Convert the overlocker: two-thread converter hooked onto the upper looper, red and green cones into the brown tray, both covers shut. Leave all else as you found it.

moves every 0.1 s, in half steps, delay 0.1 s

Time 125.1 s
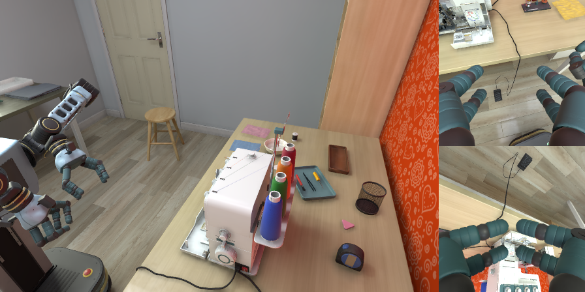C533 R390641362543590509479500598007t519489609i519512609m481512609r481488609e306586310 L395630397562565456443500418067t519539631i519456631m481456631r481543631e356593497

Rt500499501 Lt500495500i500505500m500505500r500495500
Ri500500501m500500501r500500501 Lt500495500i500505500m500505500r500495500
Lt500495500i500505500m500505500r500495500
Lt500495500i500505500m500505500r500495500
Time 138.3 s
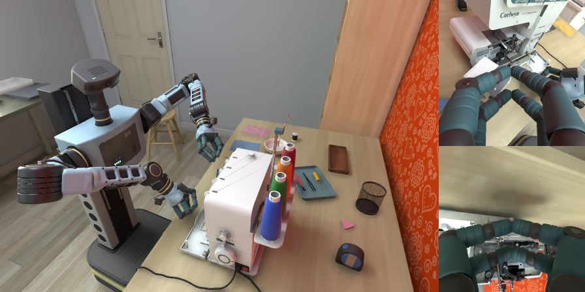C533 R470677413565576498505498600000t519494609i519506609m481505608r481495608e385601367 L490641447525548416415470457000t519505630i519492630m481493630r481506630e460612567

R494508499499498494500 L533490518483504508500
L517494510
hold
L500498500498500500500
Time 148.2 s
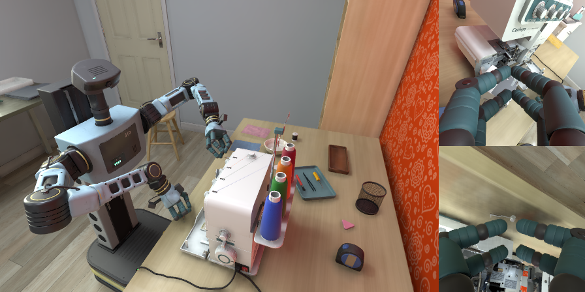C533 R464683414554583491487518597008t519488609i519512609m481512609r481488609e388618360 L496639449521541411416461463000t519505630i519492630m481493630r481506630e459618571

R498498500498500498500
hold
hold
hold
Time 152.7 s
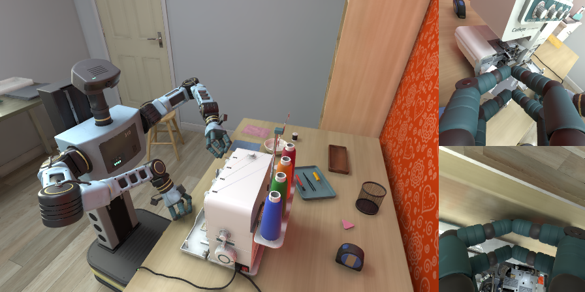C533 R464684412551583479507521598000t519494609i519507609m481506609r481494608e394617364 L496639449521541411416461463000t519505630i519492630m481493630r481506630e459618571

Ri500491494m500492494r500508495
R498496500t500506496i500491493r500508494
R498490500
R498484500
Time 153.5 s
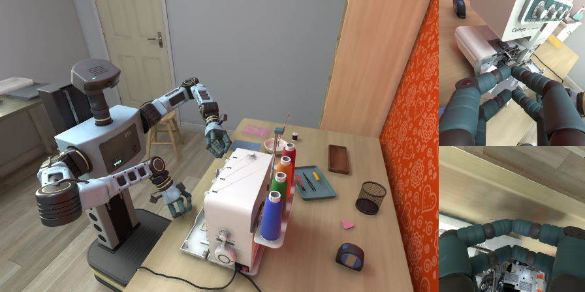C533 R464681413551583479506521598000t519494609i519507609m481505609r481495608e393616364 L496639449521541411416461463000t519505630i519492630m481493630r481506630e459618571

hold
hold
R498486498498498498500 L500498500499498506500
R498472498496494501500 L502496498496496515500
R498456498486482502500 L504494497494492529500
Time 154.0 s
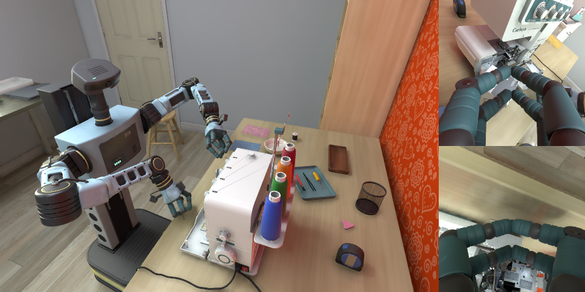C533 R464680412552583479506521598000t519494609i519507609m481505609r481495608e393616364 L496639449520541411417460462000t519505630i519492630m481493630r481506630e459618571

R500450498474470503500 L508492497490490544500
R500452498464456505500 L511490494487486556500
R501456496458448505500 L515490494486484564500
R501462496456446506500t500507495i500489491m500490492r500510493 L517488494485484567500
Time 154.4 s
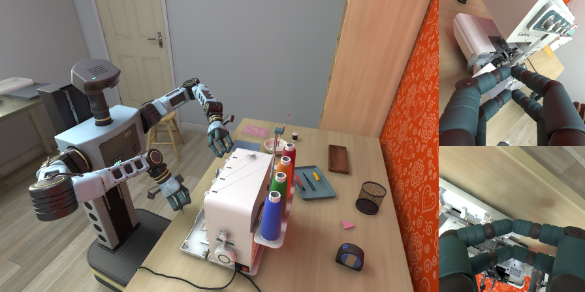C533 R464673412554581477491533594000t519494609i519507609m481505609r481495608e391611364 L497638449516540410429441461000t519505630i519492630m481493630r481506630e460619569

R501466494454446506500t500508493i500487489m500489490r500511491 L517488492485482569500
R501468496454446506500t500509492i500486487m500487489r500513489e487472506 L517490492485482569500
R503470496452446506500t500510491i500484485m500486487r500514487e489472508 L517492490487482568500
R506472497453446508500t500511490i500483483m500484485r500515486e491472509 L519492489487482568500
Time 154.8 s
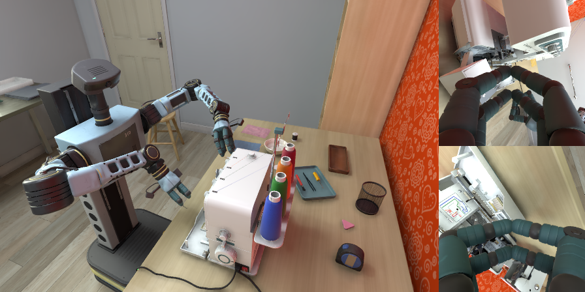C533 R465667411559577474462554575000t519494609i519507609m481505608r481495608e389607365 L501636448510538408463416461000t519505630i519492630m481493630r481506630e462619567

R510474497451448510500i500482482r500516485 L521492489489482568500
R512476496451450510500 L523494489489482568500
R514478496449452513500 L524496487491480568500
R516480498447452513500 L524496485491480570500e515490474
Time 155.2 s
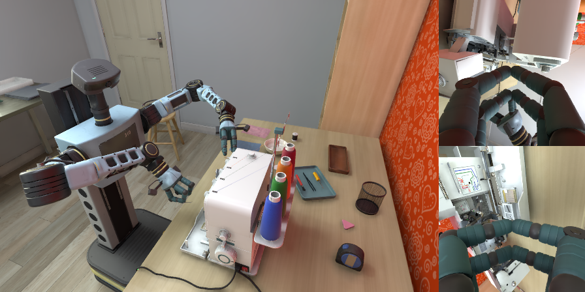C533 R467662410563572471438569537000t519494609i519506609m481505608r481495608e388603367 L505635445504534406509406467000t519505630i519492630m481493630r481506630e464619564

R520482499446454515500 L526496484493480570500
R522484501446456515500 L528498482493482570500
R524486501446458515500e518474532 L530500482495482569500
R526488501444458516500e519472536 L530502480497482569500
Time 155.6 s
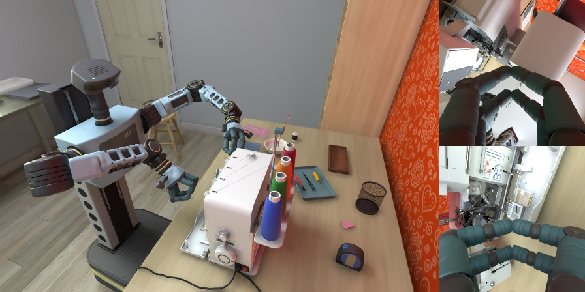C533 R471659410565568466427568496000t519494609i519506609m481505608r481495608e390599371 L510635443501531405550417473000t519505630i519492630m481493630r481506630e467618560

R528490500442460516500 L529502478497482569500
R528492500442462516500 L531502478497482569500
R529492502442462516500 L531504478497482569500
R531492502442462516500 L531504478497482569500
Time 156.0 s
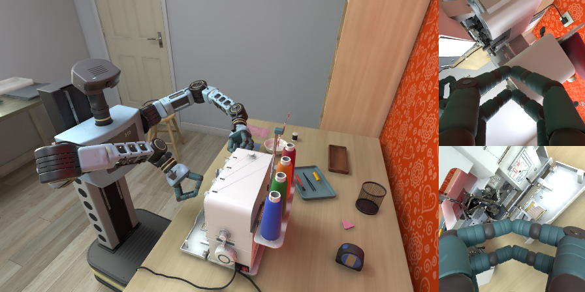C533 R476657410568562460426553457000t519494609i519506609m481505608r481495608e393594377 L515635439498529404581445481000t519505630i519492630m481493630r481506630e470617554

R531492502442462516500 L531502478497482569500
R532494500442462516500e519482540 L530502480498482565500
R536492499442462516500 L526502480498484561500
R544492494444464516500 L520500485498486547500
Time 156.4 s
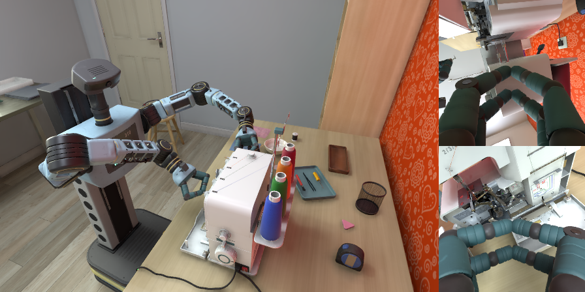C533 R482656410571554455436525428000t519494609i519506609m481505608r481495608e397592383 L521636435497527404598481491000t519505630i519492630m481493630r481506630e472616547

R549494491449468513500 L513500490498490533500
R555496487465478509500 L505500493
R556498483
R548498484
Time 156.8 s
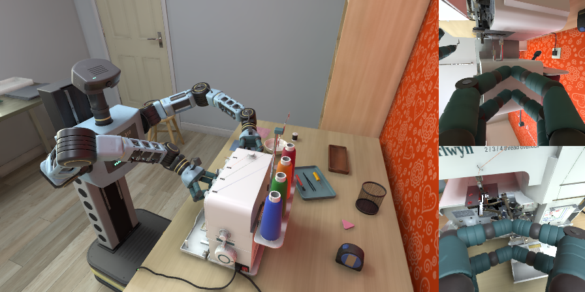C533 R491655409575547454448499415000t519494609i519506609m481505608r481495608e400590389 L523636434497526403600499496000t519505630i519492630m481493630r481506630e473616543

R536498485 L498498500500500500500
R519498491 L498498500
Rt500511491i500483484m500485486r500514487
Rt500508494i500487488m500489491r500511491
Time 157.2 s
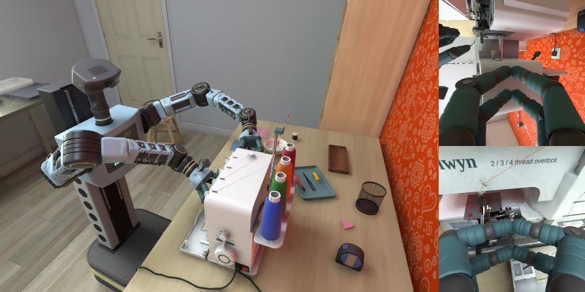C533 R497655407575547454449498414000t519494609i519506609m481505608r481495608e403593390 L524636434497526403600500497000t519505630i519492630m481493630r481506630e473616543

Rt500505496i500490492m500493494r500507495
hold
Rm500492494
hold
hold
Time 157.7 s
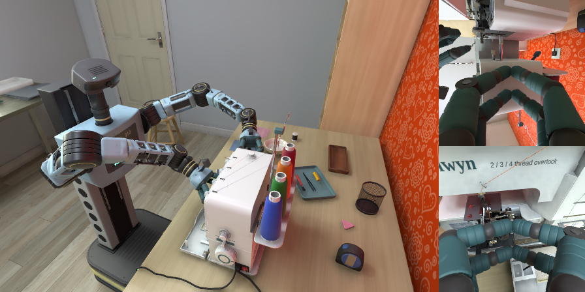C533 R497655407576547454449498414000t519494609i519506609m481506609r481495608e403593390 L524636434497526403600500497000t519505630i519492630m481493630r481506630e474616543

hold
hold
L496498499
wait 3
R504498497500496498500
R509498495499492496500
R515498492499490494500
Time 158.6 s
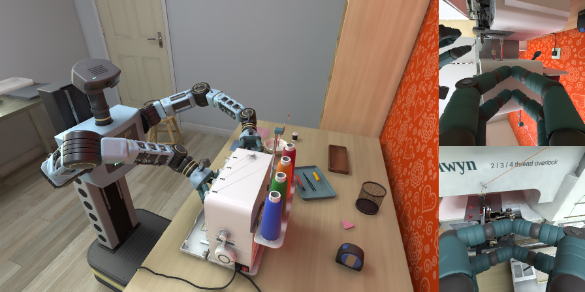C533 R498655407576547455449499414000t519494609i519506609m481506609r481495608e403593390 L523636433497526403600500497000t519505630i519492630m481493630r481506630e473616543

R517498490499488492500
R519500489499488492500
R519500489501486492500e499508490
R519500491501488494500e499508490
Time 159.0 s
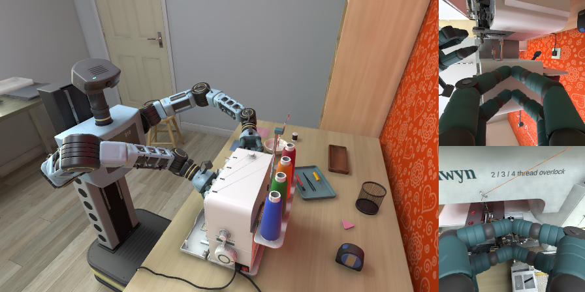C533 R501655405580543459455500411000t519494609i519506609m481506609r481495608e403594387 L523636433497526403600500497000t519505630i519492630m481493630r481506630e473616543

R515498492499490494500
R507500495499494496500
hold
R500498498
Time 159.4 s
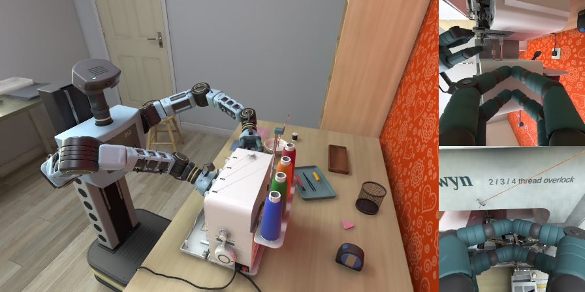C533 R504655404584541464460501408000t519494609i519506609m481506609r481495608e402595386 L523636433497526403600500497000t519505630i519492630m481493630r481506630e473616543

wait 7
R496500501
R496502501
hold
R498502500
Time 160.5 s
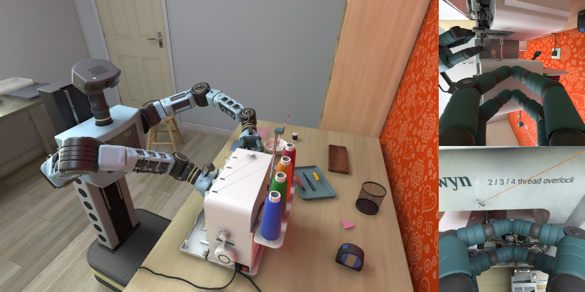C533 R504655404584540465461501408000t519494609i519506609m481506609r481495608e402595386 L523636433497526403600500497000t519505630i519492630m481493630r481506630e473616543

R498504500
hold
R498504500
hold
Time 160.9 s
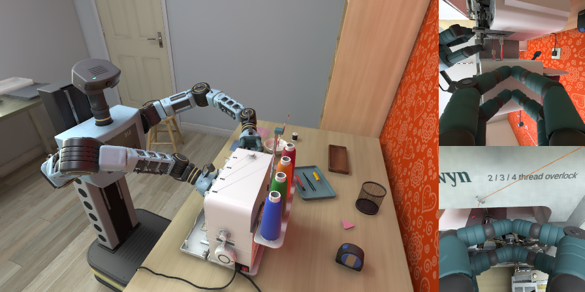C533 R504656404584540465461501408000t519494609i519506609m481506609r481495608e403596386 L523636433497526403600500497000t519505630i519492630m481493630r481506630e473616543

R498504498
hold
hold
Rt500506496i500489491m500491493r500508493
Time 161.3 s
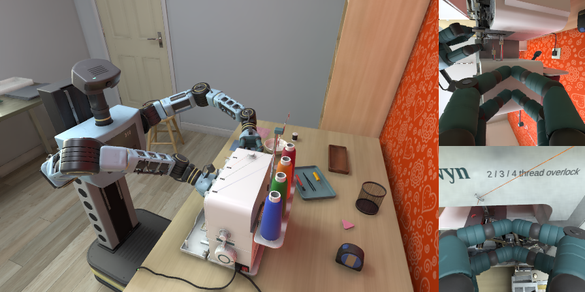C533 R504656404584540465461501408000t519494609i519506609m481506609r481495608e403596386 L523636433497526403600500497000t519505630i519492630m481493630r481506630e473616543

Ri500490492m500492494r500507494
Rt500507495i500489490m500490492r500509492
R498500500t500508494i500487488m500488490r500511491
Rt500509493i500486486m500487489r500512489
Rt500505497i500492494m500493495r500507495 L496498501499500496500
Rt500499500i500500501m500501500r500500501 L492498503501502490500
R492498501t500498500i500502500m500503500r500498500 L487498508501506478500
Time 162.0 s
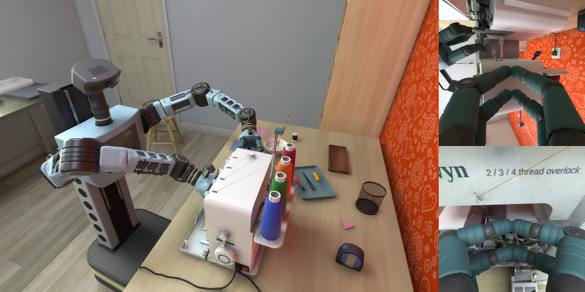C533 R504656404584540465461501408000t519494609i519506609m481505609r481495608e403596386 L523636433497526403600499496000t519505630i519492630m481493630r481506630e473616543

R486496504t500495500i500505500m500504500r500496500 L479496511503510461500i500503499
R473492510t500493500i500507500m500505500r500494500 L472494516503514445500e490498528
R457488514r500495500 L464492521501518433500e488496532
R434482517i500503500r500496500 L461492523502520427500
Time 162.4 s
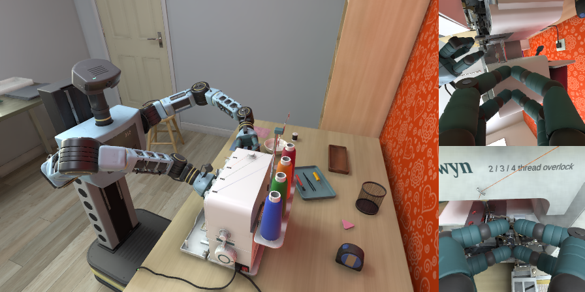C533 R502656405584540465461501408006t519489609i519511609m481510609r481490609e402596385 L520636436498528404596475490000t519505630i519492630m481493630r481506630e472616547

R408478520t500499500m500502500e454466486 L461494523502520425500
R391468514500498502500e433458479 L461492523502520425500
R383452501501494504500e405456466 L461492523502520425500
R385438487501492506500e388474444 L460492521504520425500
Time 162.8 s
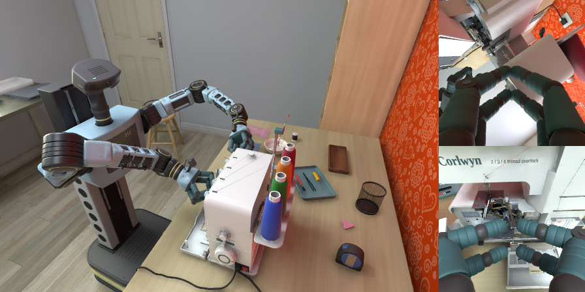C533 R489653408585540465461502408010t519487609i519513609m481512609r481488609e395590383 L515635439499529404579441481000t519505630i519492630m481493630r481506630e470616554

R394434480501490506500e380498429 L462492521504518423500
R413440479501490504500e396522427 L464494521506518423500
R437456482498492502500e424528443 L468494520506516425500
R460470489e453520466 L470492520506514425500
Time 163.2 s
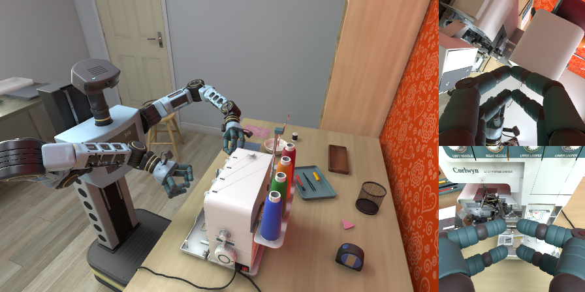C533 R470642405585543471467501406010t519487609i519513609m481513609r481487609e375588372 L508634444503531405537412472000t519505630i519492630m481493630r481506630e466617560

L474492520508510424500
L476492519508508422500
L480490519510504422500
L484490516510500426500
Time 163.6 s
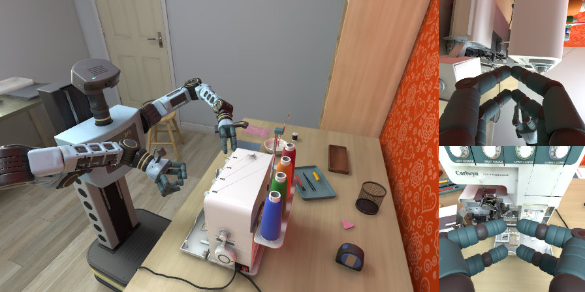C533 R467639404586543471468500405010t519487609i519513609m481513609r481487609e369591368 L504633447512532406493406467000t519505630i519492630m481493630r481506630e463618566

L487488512511498430500
L491490509509498442500
L495492507506498457500
L497496504505498473500e494496503
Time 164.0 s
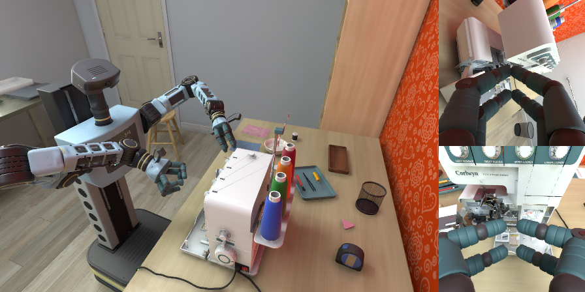C533 R466639404586543471468500405010t519487609i519513609m481513609r481487609e369590368 L503632449525530408459418461000t519505630i519492630m481493630r481506630e459616570

hold
hold
hold
hold
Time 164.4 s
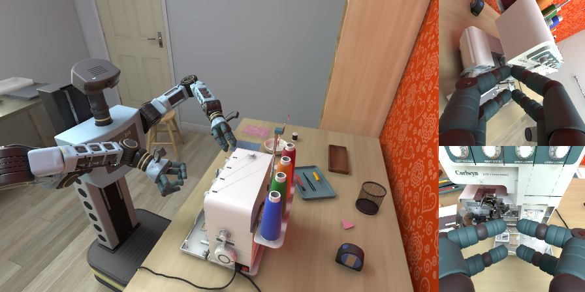C533 R467639404586543471468500405010t519487609i519513609m481513609r481487609e369591368 L503631450529529409452422460000t519505630i519492630m481493630r481506630e458615570

hold
Rt500499503i500502503m500502503r500498503
Rt500488514i500512514m500512514r500487514
Rt500470521i500532522m500532522r500468522
Rt500457518i500545519m500545519r500454519
Rt500462509i500541510m500541510r500459510
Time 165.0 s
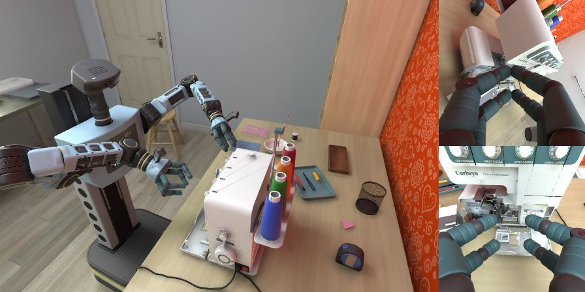C533 R467639404586543471468500405046t519468627i519530626m481530626r481470626e369591368 L503631450529529409452422460000t519505630i519492630m481493630r481506630e458615570

Ri500525502m500525502r500475502
Rt500488499i500514499m500514499r500487499
Rm500506499 Li500504499
hold
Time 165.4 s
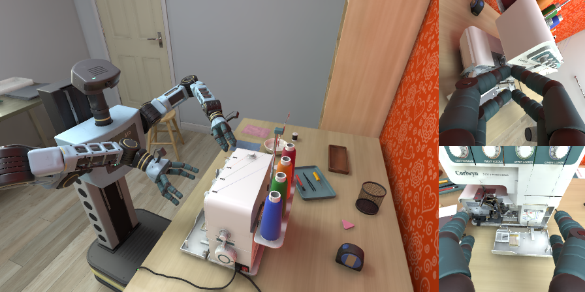C533 R467639404586543471468500405112t519436632i519564632m481564632r481436631e369591368 L503631450529529409452422460000t519505630i519492630m481493630r481506630e458615570

R498496500 L496494501
R498486500e500486500 L496484501e502486500
R498470500e500470500 L498468500e502470498
R498452500e498456498 L498452498e502456498
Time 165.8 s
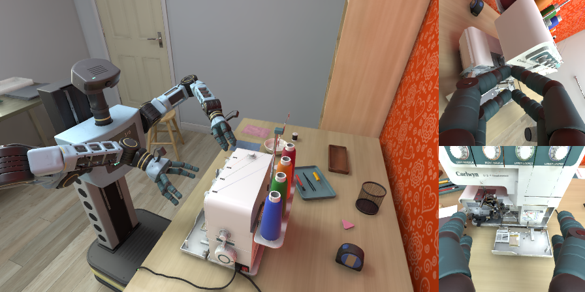C533 R467638404586543471468500405112t519434631i519566631m481566631r481434631e369590368 L503630450529529409452422460000t519505630i519492631m481493630r481506630e458615571

R498440500e496450499 L498442498e502450498
R498438498e496450499 L498440500e502448498
R498442498e498450498 L498444500e500448500
R498446500e500450500 L498446500e500448500
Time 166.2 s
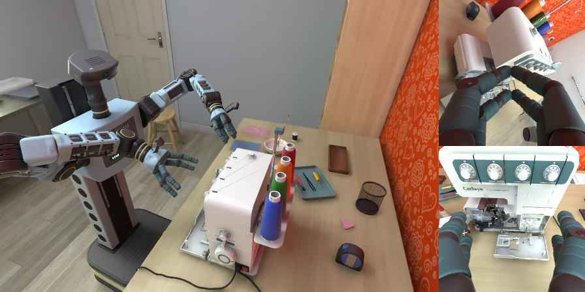C533 R467628404586543471468500405112t519434631i519566631m481566631r481434631e369582368 L503620450529530409452422460000t519505630i519492631m481493630r481506630e458607570

R498448500e500450500 L498448500e502450500
R498450500e502450500 L498450500e502450500
R498450500e502450500 L496450501e502450500
R498452500e502450500 L496450501e502450500
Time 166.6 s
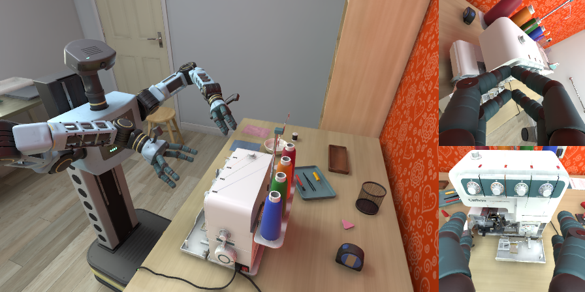C533 R467621404586543471468500405112t519434631i519566631m481566631r481434631e368574368 L503613450529530409452422460000t519505630i519492631m481493630r481506630e458598570

R498450500e502450500 L496448501e502450500
R496454501e504450499 L498454500e502450498
R496466501e506456499 L498466498e502454498
Re506472499
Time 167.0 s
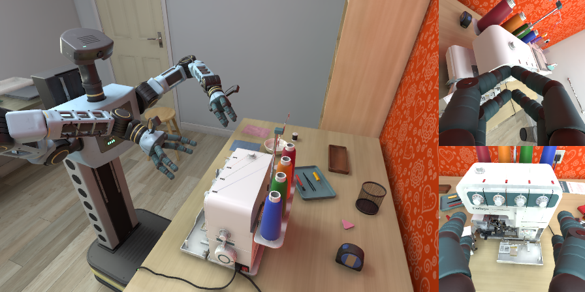C533 R467611404586543471468500405112t519434631i519566631m481566631r481434631e369565368 L503604450529529409452422460000t519505630i519492631m481493630r481506630e458590571

R498492500
L498496500
hold
L496496501
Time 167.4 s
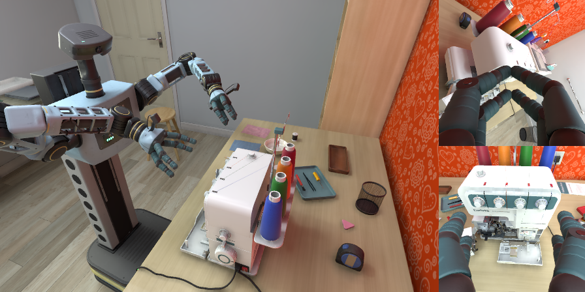C533 R467610404586543471468500405112t519434631i519566631m481566631r481434631e369562368 L503603449529530409452422460000t519505630i519492631m481493630r481506630e458586570

hold
Rt500502500i500497500m500498500r500503500
R501494492500498498500t500512500i500488500m500488500r500512500 L498498500502500498500t500503501i500498500m500498500r500502500
R504486481499494496500r500512500e483520478 L500500500503500494500t500517502i500485501m500485502r500515502
R515474458499488492500t500510500i500489500m500489500r500512500e466548458 L502500498506500485500t500528501i500474501m500474501r500527501e504502497
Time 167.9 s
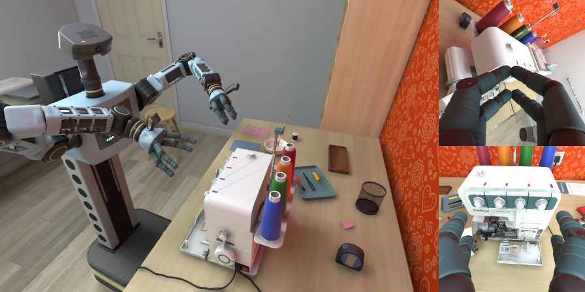C533 R467610404586543471468500405112t519435631i519565631m481565631r481436631e369562368 L503602450529529409452422460000t519506630i519492631m481493630r481506630e458586570

R528460434498482486500t500510499i500490499m500490499r500511499e451564448 L501502496511500476500t500527500i500474500m500474500r500527500
R547456413496476482500t500511500i500489500m500490500r500511500e451580446 L505502495514498470500e507506493
R566458403495474480500t500511500i500489500m500489500r500512500e464574456 L507502495517498463500t500507499r500509499
R582468400496474482500t500512500i500489500m500489500r500512500e490560469 L509502495519498459500t500501500i500497500m500497500r500503500e513508490
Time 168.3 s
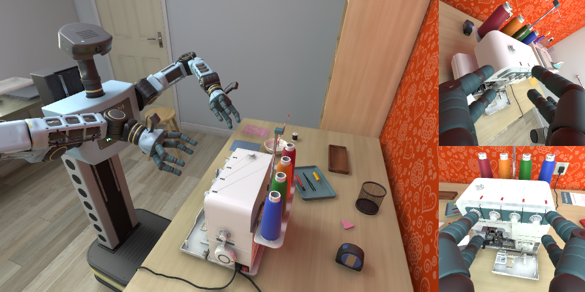C533 R472604395590537479477501403081t519452631i519549631m481549631r481452631e362571360 L504603449532531411444430456051t519535631i519467632m481468631r481532631e458586570

R596478405498474486500t500511500i500489500m500489500r500512500e518544482 L511504494519498459500
R605490409499474490500t500511500i500489500m500489500r500512500 L513504492519498459500t500499500
R612498417499476492500t500512500i500489500m500489500r500512500 L513504490519496459500
R612502429499480492500t500505500i500489500m500489500r500505500 L515502488521496459500t500499500i500501500r500499500
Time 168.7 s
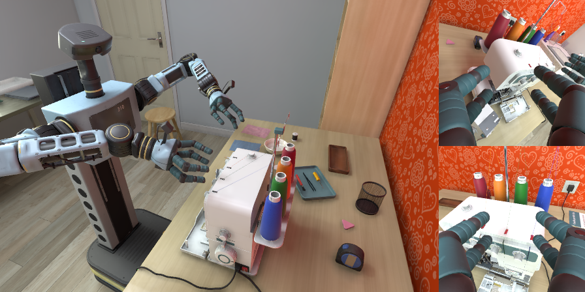C533 R487600379595530493493500400055t519466631i519537631m481537631r481465631e363579357 L506604448541532414430451448055t519536631i519464631m481465631r481536631e460587568

R610506447499484492500t500506500i500495500m500495500r500505500e596470538 L516502484521496459500
R605510468499490494500i500495500m500495500r500504500e601470547 L519500479519494459500
R599514485499494496500t500506499i500494499m500494499r500507499 L521500473519492459500
R582514497t500501500i500497500m500497500r500502500 L529496460519488463500
